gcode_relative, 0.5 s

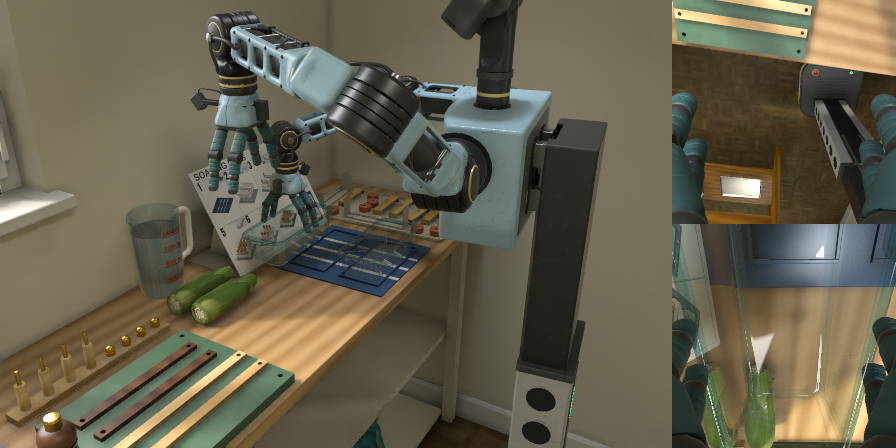R 567 -112 161, 0 0 -100, -99 10 0, 112, tips 19 -65 131, 19 67 130, -19 67 130, -19 -66 131. L 385 341 465, 0 0 -100, 0 -100 0, 112, tips 19 66 131, 19 -66 131, -19 -66 131, -19 66 131. Base. Camera -187 1199 824, 39 -82 -41, -91 -42 -2

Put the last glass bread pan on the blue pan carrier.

T1 G91 G1 X-19.0 Y-111.5 Z-2.5 A0.0 B0.0 C0.0 S101.2
T2 G91 G1 X-0.1 Y-0.7 Z0.2
